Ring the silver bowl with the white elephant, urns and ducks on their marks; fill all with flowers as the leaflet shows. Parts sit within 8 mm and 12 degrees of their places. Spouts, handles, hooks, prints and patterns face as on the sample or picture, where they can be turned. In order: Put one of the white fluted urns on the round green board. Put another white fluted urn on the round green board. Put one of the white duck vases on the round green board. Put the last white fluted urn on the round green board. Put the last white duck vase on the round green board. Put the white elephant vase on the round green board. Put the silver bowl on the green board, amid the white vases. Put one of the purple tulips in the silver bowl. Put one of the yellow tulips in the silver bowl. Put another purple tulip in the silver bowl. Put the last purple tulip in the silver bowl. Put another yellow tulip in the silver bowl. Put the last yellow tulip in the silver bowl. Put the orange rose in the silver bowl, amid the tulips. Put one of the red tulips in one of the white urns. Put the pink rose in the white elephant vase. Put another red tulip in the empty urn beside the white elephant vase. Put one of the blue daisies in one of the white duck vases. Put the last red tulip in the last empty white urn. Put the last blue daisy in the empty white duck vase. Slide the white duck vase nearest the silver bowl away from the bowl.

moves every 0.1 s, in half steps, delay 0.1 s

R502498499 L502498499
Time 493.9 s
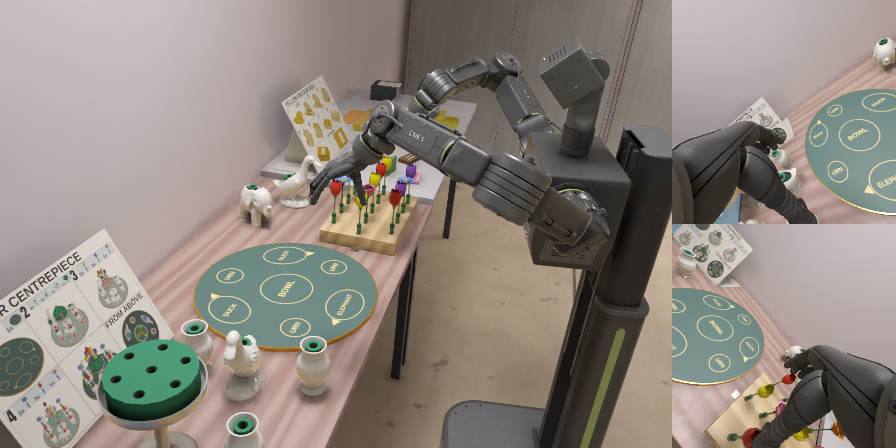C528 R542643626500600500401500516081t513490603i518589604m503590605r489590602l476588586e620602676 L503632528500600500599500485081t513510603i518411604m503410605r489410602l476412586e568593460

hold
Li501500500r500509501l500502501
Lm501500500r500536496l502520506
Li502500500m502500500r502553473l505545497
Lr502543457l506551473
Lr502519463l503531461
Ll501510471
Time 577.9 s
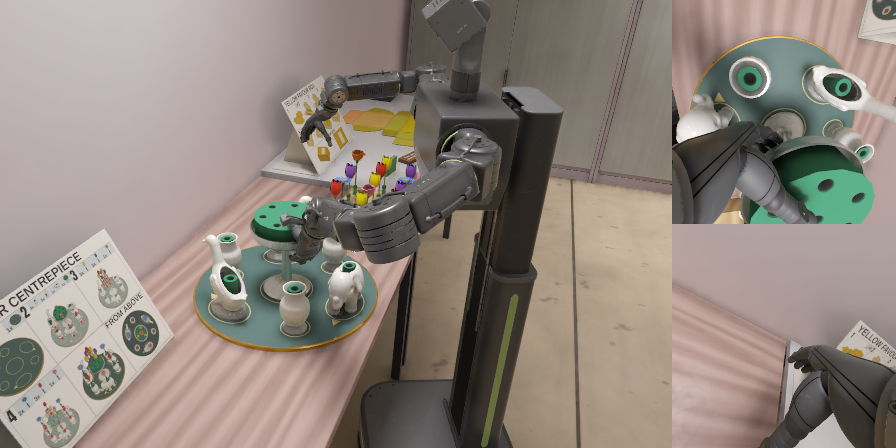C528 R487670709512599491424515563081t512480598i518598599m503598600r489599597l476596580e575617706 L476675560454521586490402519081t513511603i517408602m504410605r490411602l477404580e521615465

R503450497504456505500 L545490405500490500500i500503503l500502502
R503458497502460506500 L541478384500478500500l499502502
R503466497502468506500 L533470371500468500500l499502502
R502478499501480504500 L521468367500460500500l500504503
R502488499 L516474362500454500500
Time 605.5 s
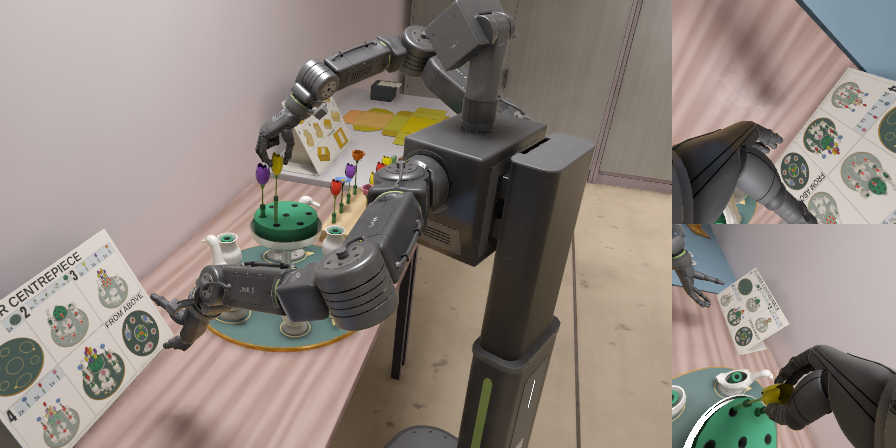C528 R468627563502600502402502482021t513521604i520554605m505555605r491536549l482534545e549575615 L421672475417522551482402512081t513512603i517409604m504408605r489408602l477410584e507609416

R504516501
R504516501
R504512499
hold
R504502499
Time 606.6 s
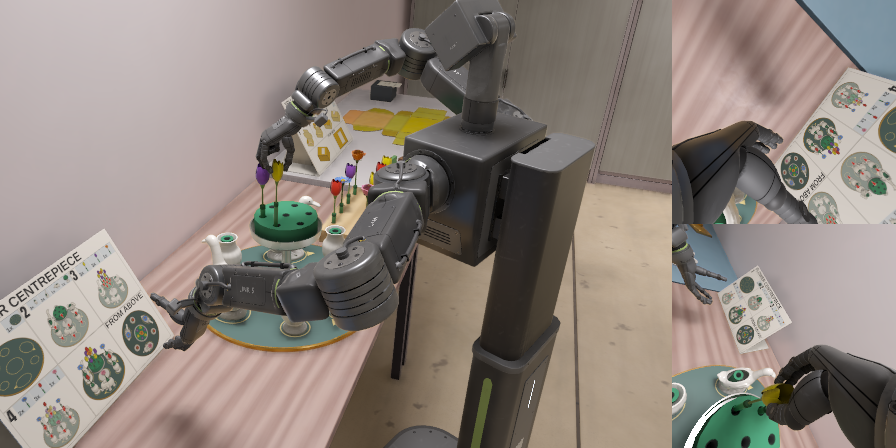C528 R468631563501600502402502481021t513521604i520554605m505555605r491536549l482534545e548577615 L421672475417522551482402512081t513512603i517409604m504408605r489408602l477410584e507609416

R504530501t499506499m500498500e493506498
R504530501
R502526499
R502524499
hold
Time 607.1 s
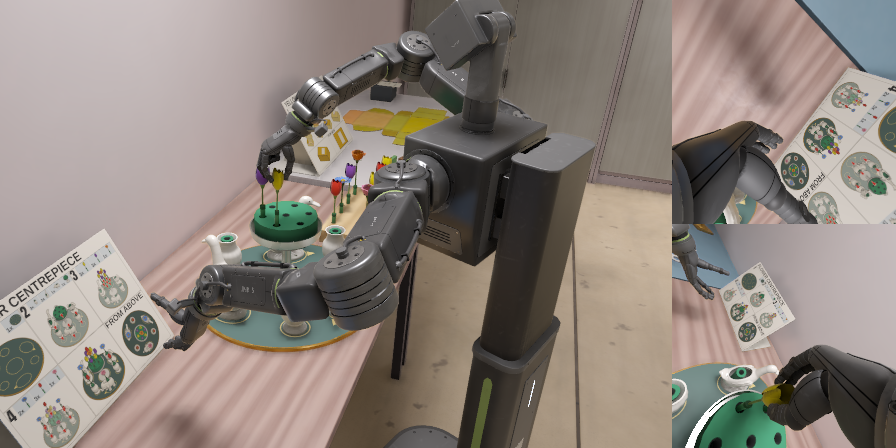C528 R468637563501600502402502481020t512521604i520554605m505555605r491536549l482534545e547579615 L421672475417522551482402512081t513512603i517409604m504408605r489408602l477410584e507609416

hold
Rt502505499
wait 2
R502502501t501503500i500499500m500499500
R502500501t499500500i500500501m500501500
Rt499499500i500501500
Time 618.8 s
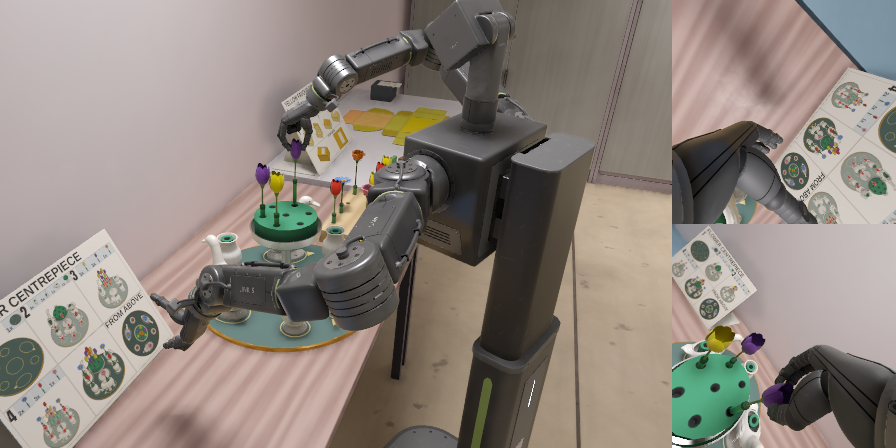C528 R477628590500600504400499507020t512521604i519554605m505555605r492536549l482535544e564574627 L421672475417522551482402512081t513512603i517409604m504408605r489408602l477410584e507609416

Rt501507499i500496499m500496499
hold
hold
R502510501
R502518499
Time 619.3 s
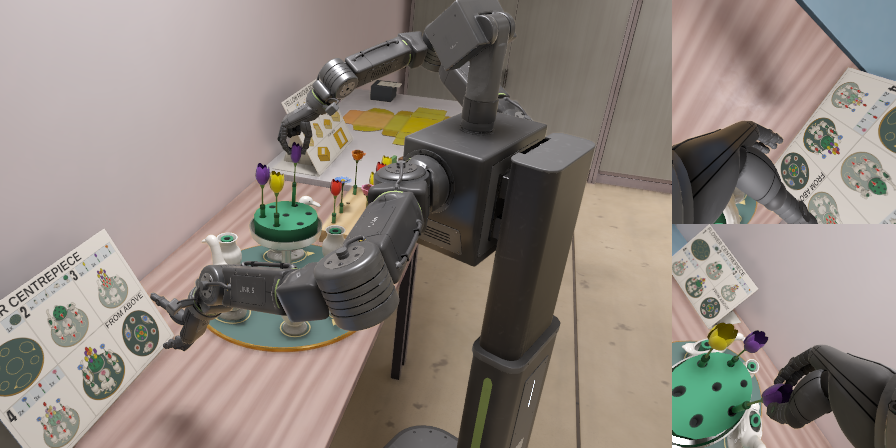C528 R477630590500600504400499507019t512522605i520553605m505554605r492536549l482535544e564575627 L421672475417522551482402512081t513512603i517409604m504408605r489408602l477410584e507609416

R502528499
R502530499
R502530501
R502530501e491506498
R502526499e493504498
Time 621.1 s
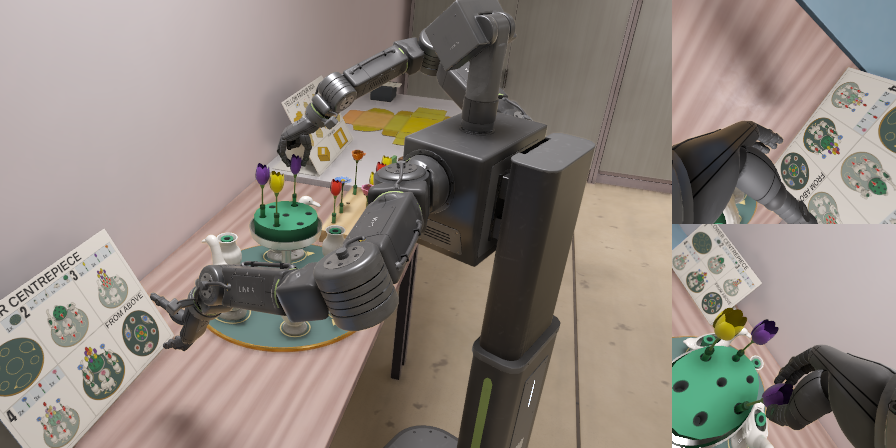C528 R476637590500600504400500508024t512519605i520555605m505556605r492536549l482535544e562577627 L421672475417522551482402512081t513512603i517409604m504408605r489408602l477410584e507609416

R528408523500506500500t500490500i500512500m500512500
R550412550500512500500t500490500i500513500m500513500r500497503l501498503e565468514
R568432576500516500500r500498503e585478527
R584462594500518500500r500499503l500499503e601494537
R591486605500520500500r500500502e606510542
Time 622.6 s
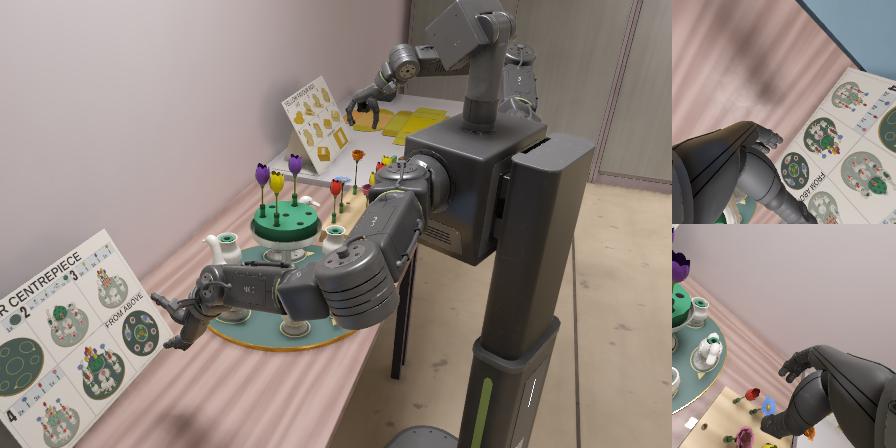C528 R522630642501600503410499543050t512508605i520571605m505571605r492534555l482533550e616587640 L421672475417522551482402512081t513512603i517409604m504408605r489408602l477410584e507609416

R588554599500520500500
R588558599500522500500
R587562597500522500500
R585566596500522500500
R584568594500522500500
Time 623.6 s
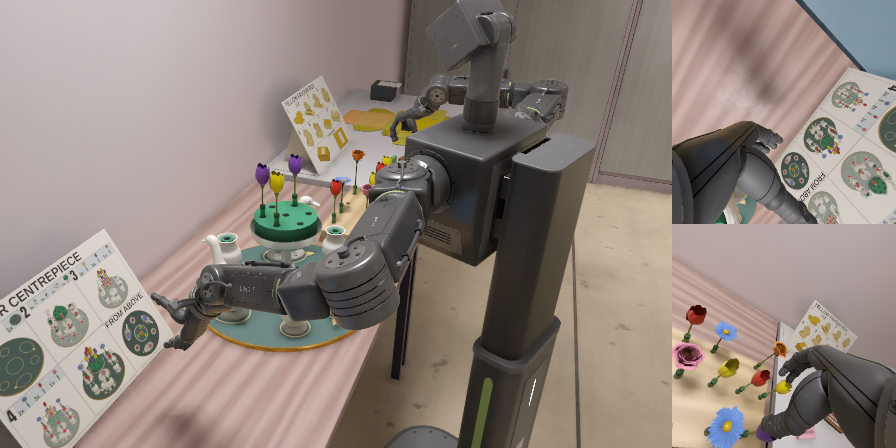C528 R555657681500600500427500568050t512508605i520571605m505571605r492534555l482533550e640608634 L421672476417522551482402512081t513512603i517409604m504408605r489408602l477410584e507610416

R555586559502518499500
R540574543502516499500
R523548522
R511524509
hold
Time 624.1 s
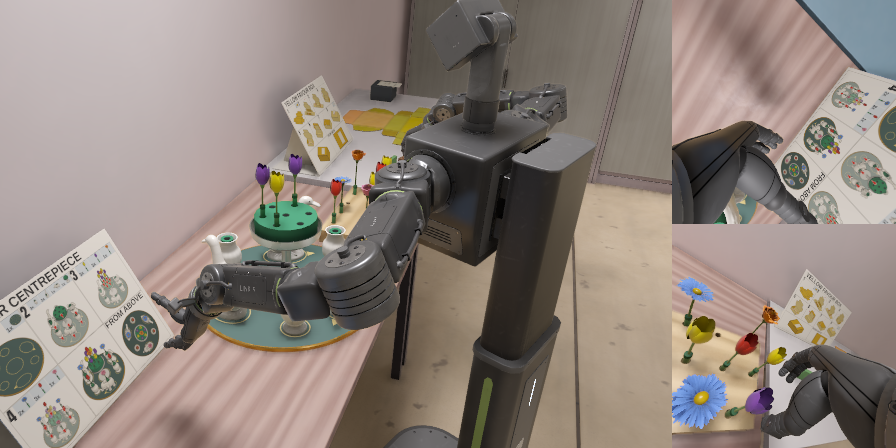C528 R565673692500600500435500576050t512508605i520571605m505571605r492534555l482533550e641611634 L421672476417522551482402512081t513512603i517409604m504408605r489408602l477410584e507610416

hold
R502498499500500500500
hold
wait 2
R499500498
R499504498t501502500i500497500m500497500
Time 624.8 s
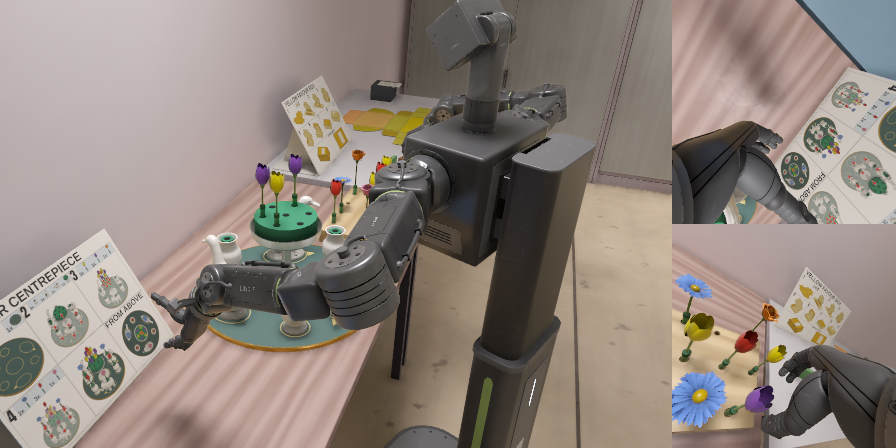C528 R565673692500600500435500576050t512508605i520571605m505571605r492534555l482533550e641611634 L421672476417522551482402512081t513512603i517409604m504408605r489408602l477410584e507610416

R497526497t501504500i500495500m500495500
R494548495t500504500i500495500m500495500
R494560495t500504500i500495500m500495500
R497554497499498502500t500504500i500495500m500495500
R499536498t500504500i500495500m500495500
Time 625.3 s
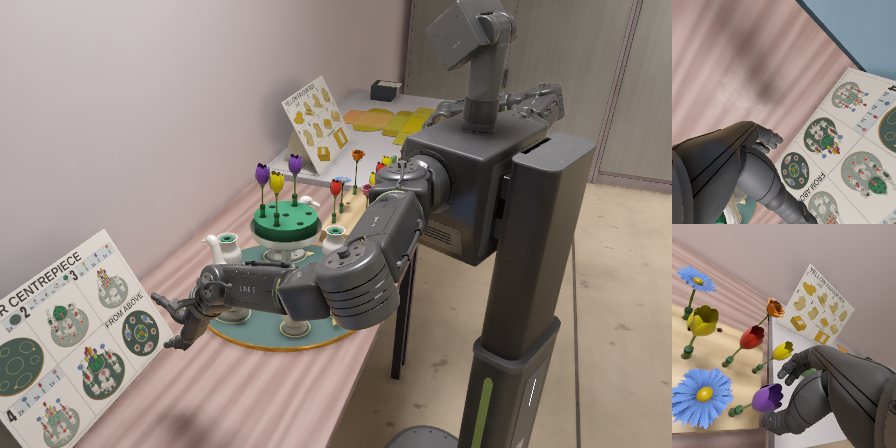C528 R564679692501600500435500576041t513512605i520565605m505565605r492534555l482533550e639611635 L421672476417522551482402512081t513512603i517409604m504408605r489408602l477410584e507610416

Rt500504500i500495500m500495500
R501504498500500500500t500505500i500495500m500495500
Rt500505500i500495500m500495500
Rt500505500i500495500m500495500
Rt500500499i500495500m501500500
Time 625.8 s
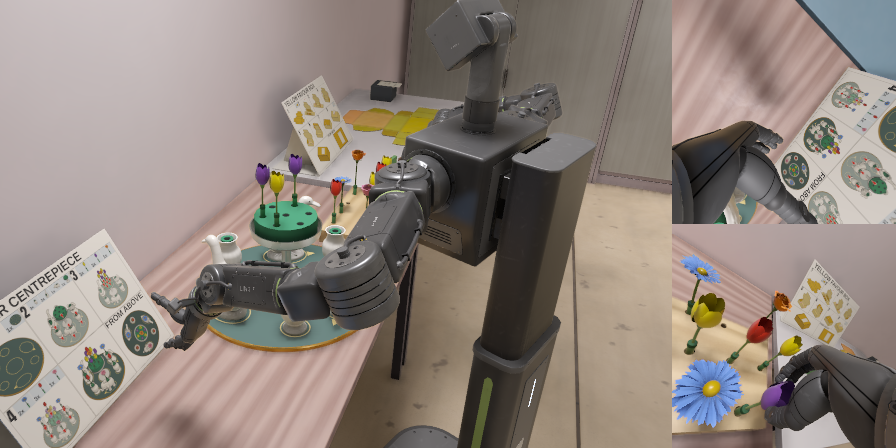C528 R564684691500600500434500575027t513518605i520557605m505558605r492534555l482533550e637611636 L421672476417522551482402512081t513512603i517409604m504408605r489408602l477410584e507610416

Ri500495500m500501500
Rt500507499i499499500m500497499
R499500498t501511499m500496499r500501498l500500498
Rt501509499r500500498
Rt500506499i500498499r500500497
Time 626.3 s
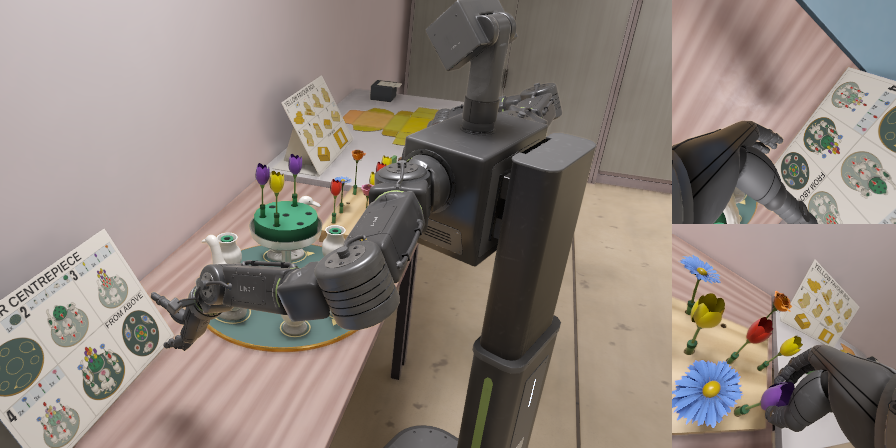C528 R564684691500600500434500575025t513519605i520555606m505557605r492534555l482533550e637611636 L421672476417522551482402512081t513512603i517409604m504408605r489408602l477410584e507610416

R501498498i500497499r500500498l500500498
hold
hold
R504476499r500501499l500501499
R506450500
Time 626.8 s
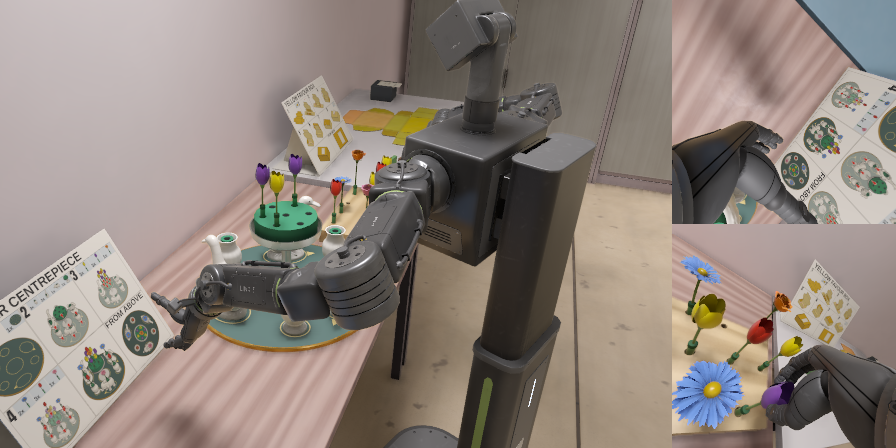C528 R563684691500600500434500575023t513520604i520555605m506557605r492534552l482533547e637611636 L421672476417522551482402512081t513512603i517409604m504408605r489408602l477410584e507610416

R504414499r500501499
R504386499t500506499i500497499m499496499r500500499l501500499
R502368493500502500500
R501358489t500507499i500497499
R497356482m500496499r500500499
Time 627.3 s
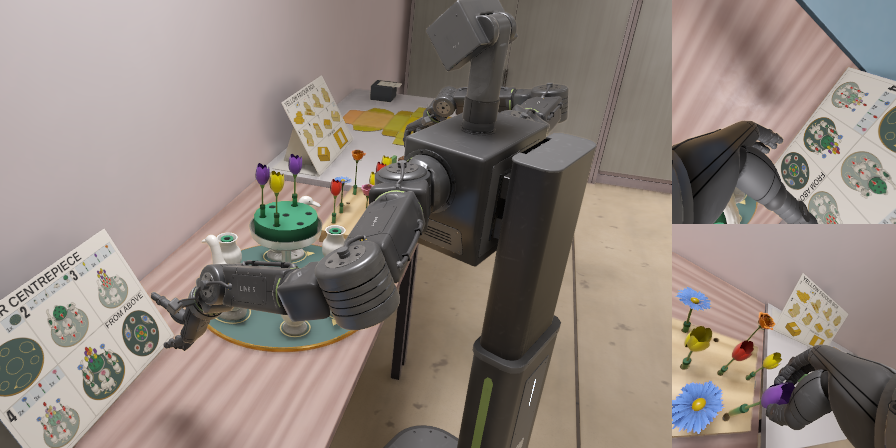C528 R564664691500600500435500576022t513520604i520554605m505556605r492535550l482534545e641611633 L421672476417522551482402512081t513512603i517409604m504408605r489408602l477410584e507610416

R494356473500500500500l500501499
R490362457
R484370440
R476384419
R470400405
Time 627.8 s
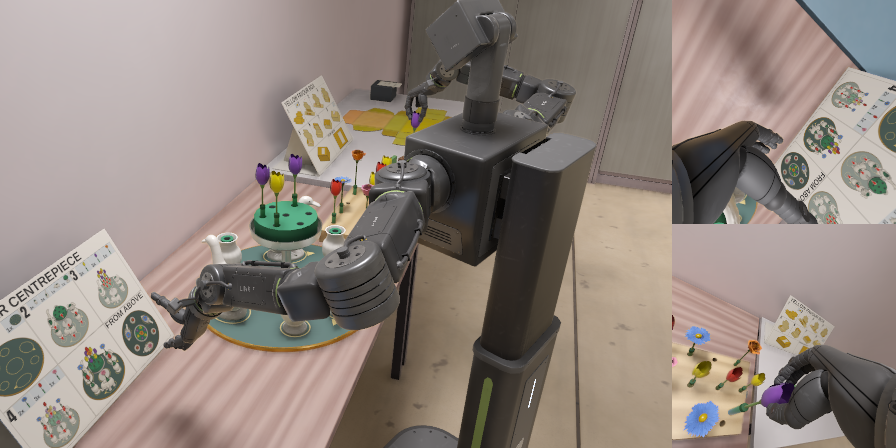C528 R562636684500600500435499576021t513521605i520554605m505555605r492535549l482535544e643608632 L421672476417522551482402512081t513512603i517409604m504408605r489408602l477410584e507610416

R468424405
R471446415
R472460425e488476503
R469464422e485462505
R460464406e484436501
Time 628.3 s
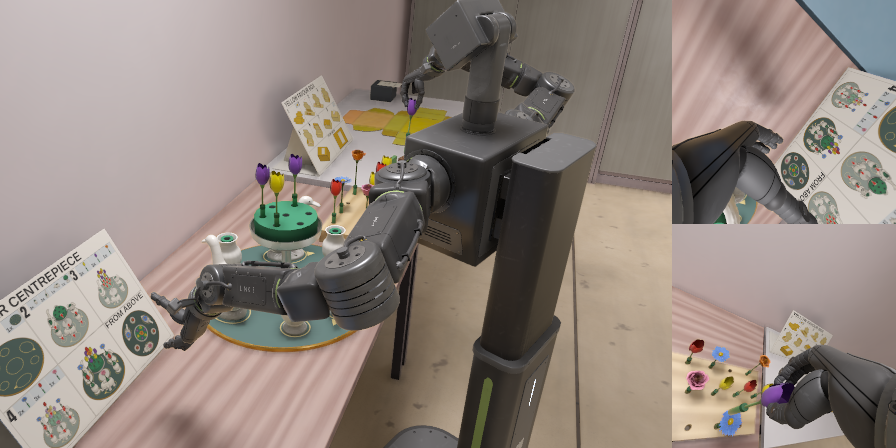C528 R555623666500600501435499576020t513522605i520554605m505555605r492535549l482535544e641605633 L421672476417522551482402512081t513512603i517409604m504408605r489408602l477410584e507610416

R452462387t500507499i499496500m500496499r499501499e477418499
R447462378e466408498
R442466373e451404498
R438470372e441402497
R433474372e428392488
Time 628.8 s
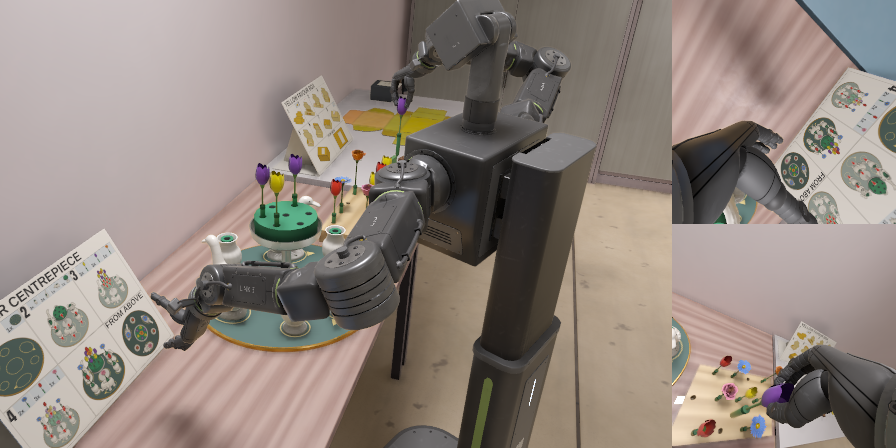C528 R545615643500600501435499576019t513522605i520553606m505554605r491536549l482535544e635589633 L421672475417522551482402512081t513512603i517409604m504408605r489408602l477410584e507609416

R429478373e417390481
R425484374e406390471
R421488373e394398466
R419492374e386404459
R415496375e380410446
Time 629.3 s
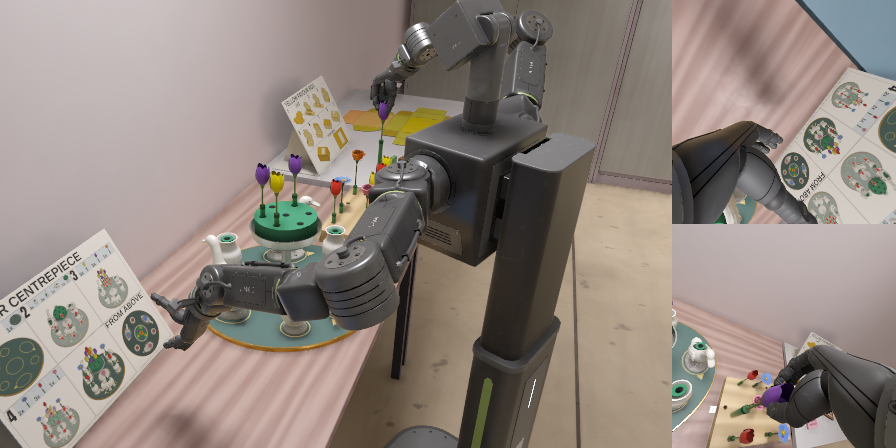C528 R530611618500600501436499577019t513522605i520553606m505554605r491536549l482535544e618567629 L421672475417522551482402512081t513512603i517409604m504408605r489408602l477410584e507609416

R414500377e380410427
R411504380e378424419
R409508383e374442420
R408514385e371462423
R405522388e371478423
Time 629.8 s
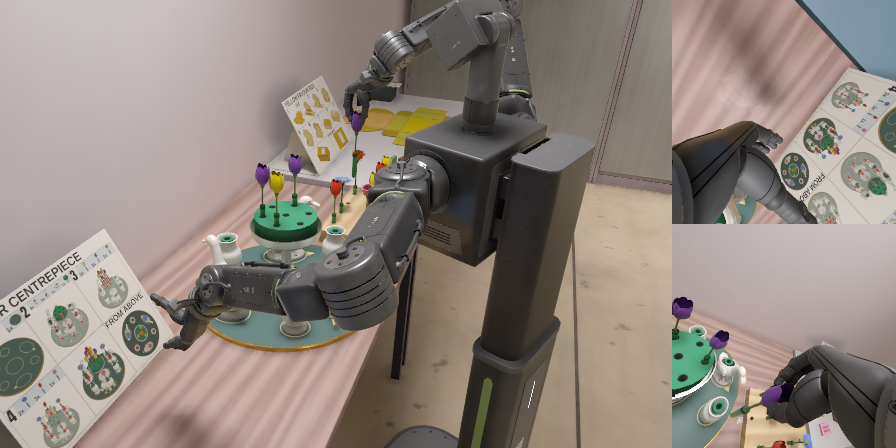C528 R511612594501600502436499577019t513522605i520553606m505554605r491536549l482535544e593550615 L421672475417522551482402512081t513512603i517409604m504408605r489408602l477410584e507609416

R403530391e371494423
R402538393e372508421
R404548399e377520423
R408552408e381540441
R421550423e391556470
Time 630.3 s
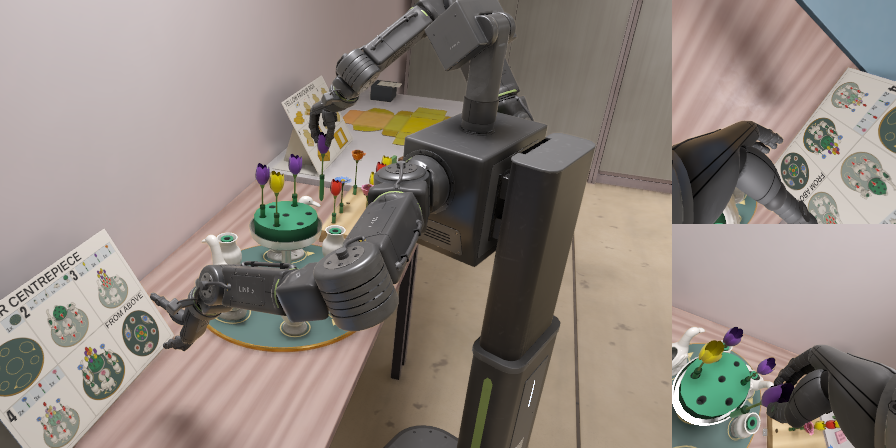C528 R491619574501600502436499577019t513522605i520553606m505554605r491536549l482535544e567548599 L421672475417522551482402512081t513512603i517409604m504408605r489408602l477410584e507609416

R441542442e412560490
R466526464
hold
hold
hold
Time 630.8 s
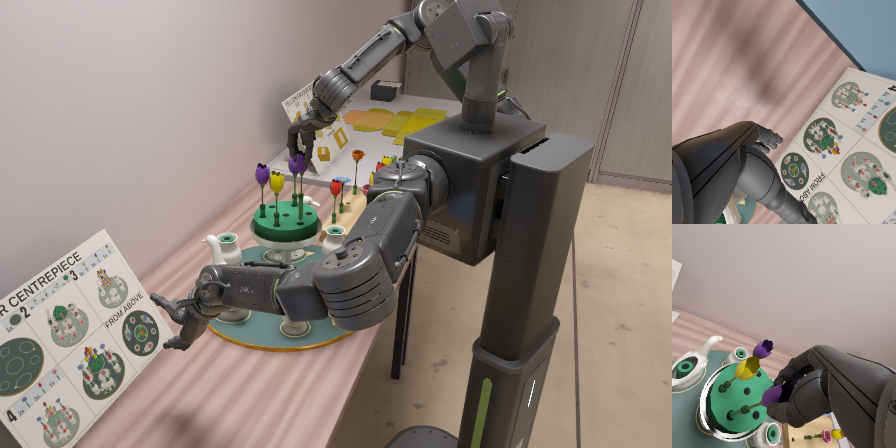C528 R481625565500600501435499576019t513522605i520553606m505554605r491536549l482535544e551556595 L421672475417522551482402512081t513512603i517409604m504408605r489408602l477410584e507609416

R501498498498498501500
R502500499
hold
hold
hold
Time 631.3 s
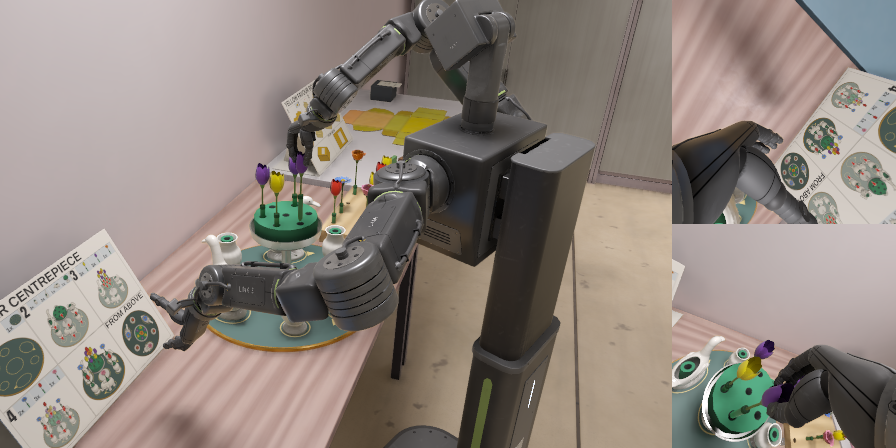C528 R481626565500600500435500576019t513522605i520553606m505554605r491536549l482535544e551557595 L421672475417522551482402512081t513512603i517409604m504408605r489408602l477410584e507609416

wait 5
R505498503
hold
hold
hold
hold
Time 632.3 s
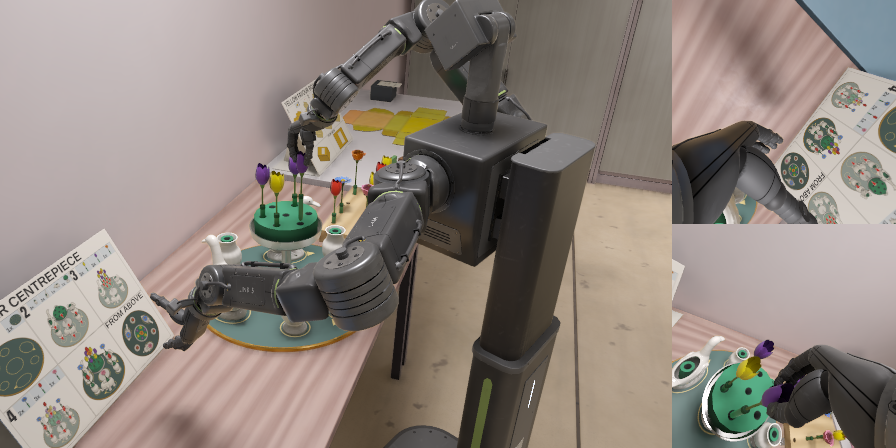C528 R482625565500600500435500576019t513522605i520553606m505554605r491536549l482535544e551557596 L421672475417522551482402512081t513512603i517409604m504408605r489408602l477410584e507609416

R499502504
R498504509501500498500e488516510
R498506509e486522515
R500506506e486522515
R501510504e486522515
R502512501e485522513
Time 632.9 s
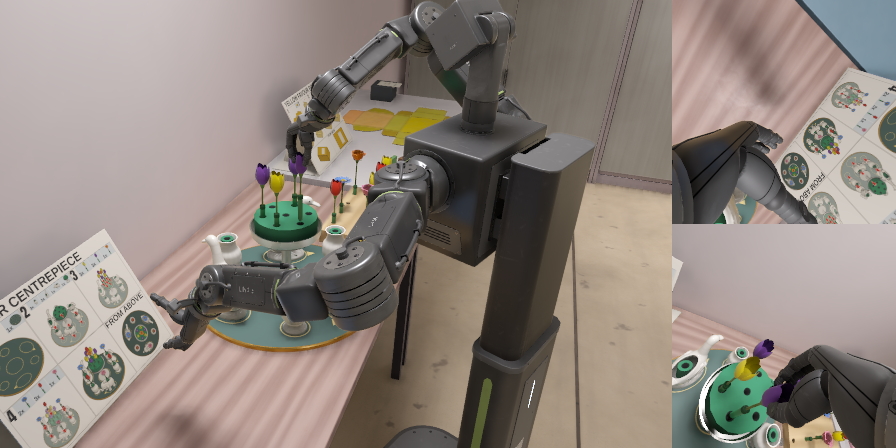C528 R481627566501600501435500576019t513522605i520553606m505554605r491536549l482535544e550559598 L421672475417522551482402512081t513512603i517409604m504408605r489408602l477410584e507609416

R504516501e485524513
R504516501e486522510
R502512501e490518507
Re492510502
hold
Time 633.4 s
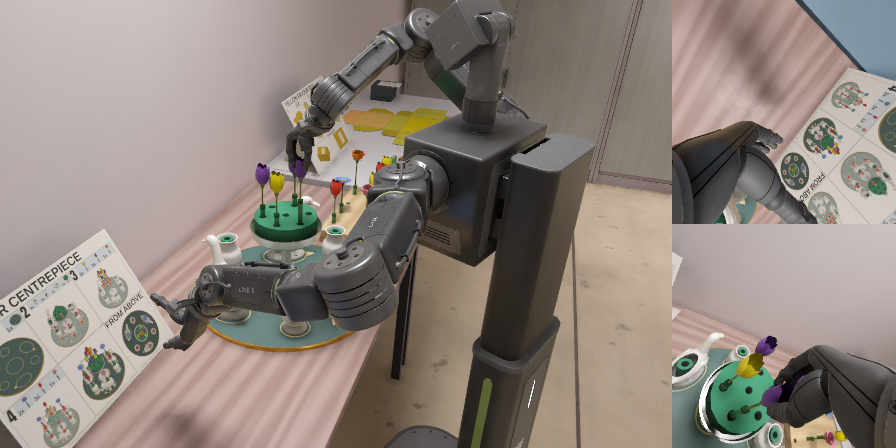C528 R481630566501600501435500576019t513522605i520553606m505554605r491536549l482535544e548564600 L421672475417522551482402512081t513512603i517409604m504408605r489408602l477410584e507609416

hold
R504508501
R504518501502500501500
R504526501
R504530501e485522505
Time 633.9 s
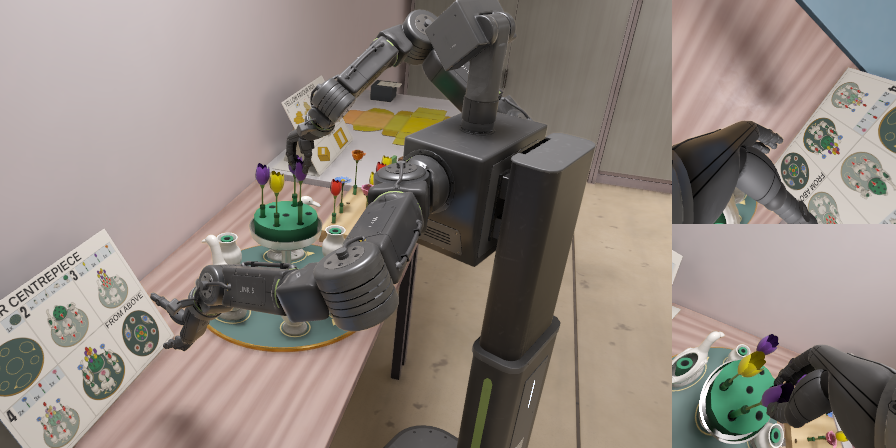C528 R481632566501600502435499576019t513522605i520553606m505554605r491536549l482535544e547564601 L421672475417522551482402512081t513512603i517409604m504408605r489408602l477410584e507609416

R504530501e484526509
R504530501e484526509
R502526501
R504522499
hold
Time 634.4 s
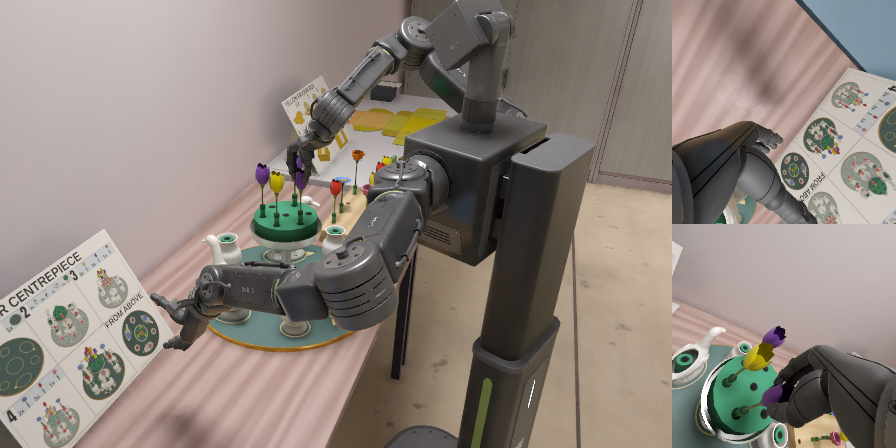C528 R481637567501600502435499576019t512522605i520552606m505554605r491536549l482535544e544568602 L421672475417522551482402512081t513512603i517409604m504408605r489408602l477410584e507609416

hold
hold
R502506501
hold
hold
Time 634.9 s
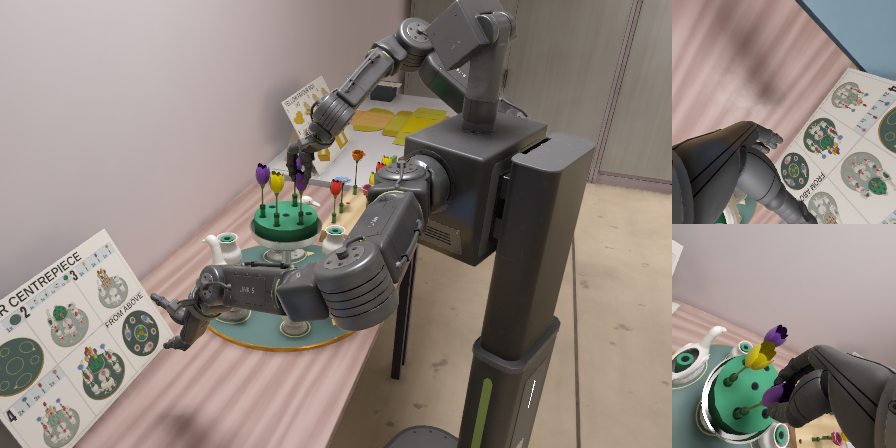C528 R481638566501600502435499576018t512522605i520552605m505554605r491536549l482535544e544569602 L421672475417522551482402512081t513512603i517409604m504408605r489408602l477410584e507609416

R504502499t500503499i500499499m500498499
R504500499t500499500i500499500m500499500
Ri500501500m500501500
R504496501t500498500i500502500m500502500
R504480501t500498500i500503500m500503500
R505462503t500497500i500503500m500503500e514480498
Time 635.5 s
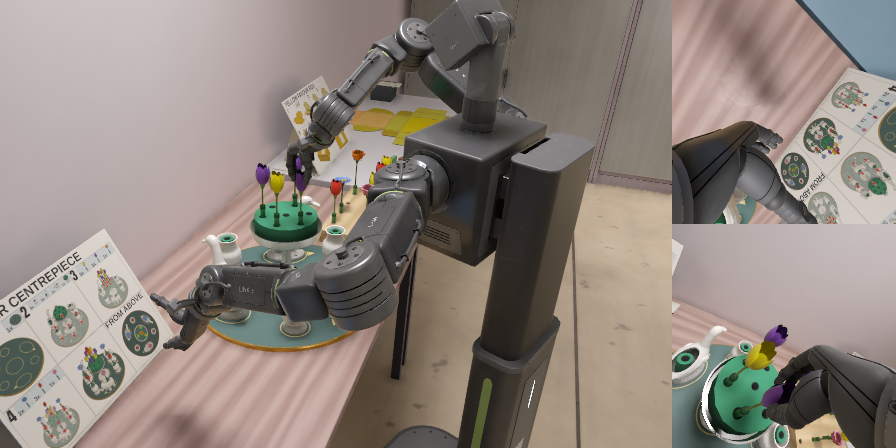C528 R481638566501600502435499576022t512520605i520554605m505556605r491536549l482535544e544569602 L421672475417522551482402512081t513512603i517409604m504408605r489408602l477410584e507609416

R511440516500496500500t500493500i500510500m500508500r500499502l500499502e533464505
R520430534498490501500t500488500i500514500m500512500r500499504e553452516
R536438565498482501500t500490500i500513500m500511500r500500503e572466554
R548454592498476501500i500507500r500500503l500500501
R558478612500472500500t501498500l500500501
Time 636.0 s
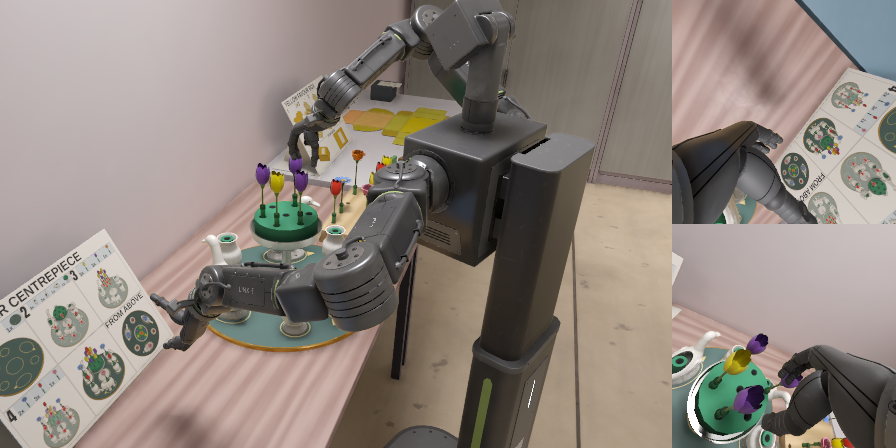C528 R484627573501600501430499571048t512509605i520569606m505569605r491535552l482534546e552563605 L421672475417521551482402512081t513512603i517409604m504408605r489408602l477410584e507609416

R563494621500472500500l500500501
R563506623500470500500r500500502l500500501e615532600
R565514623500470500500l500500501e619542592
R565520623500470500500l500500501e622550583
R565524621500470500500r500499501e624560574
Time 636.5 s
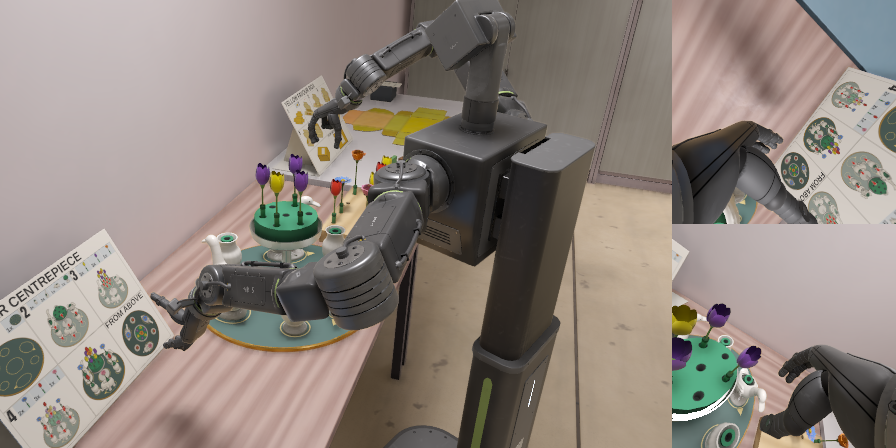C528 R496626597500600501417500555050t513508605i520570606m505570605r491535555l481534548e574567627 L421672475417522551482402512081t513512603i517409604m504408605r489408602l477410584e507609416

R563532621500470500500l501500501e621568563
R562538619500470500500e617572551
R562544619500470500500l501499502e611574538
R562546617502470499500l500499501e606572527
R561552615502470499500e599572519
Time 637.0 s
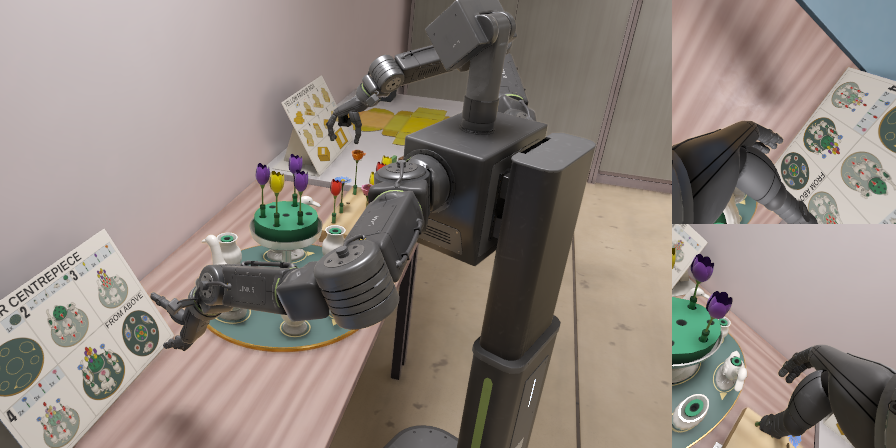C528 R508634622500600500407500536050t513508605i520570606m505570605r491534556l482533550e599580640 L421672475417522551482402512081t513512603i517409604m504408605r489408602l477410584e507609416

R560554614502470499500e584568511
R560560612500470500500e574564505
R557564610500470500500e565558502
R557568608501470502500e552554499
R555570609502470501500e537550499
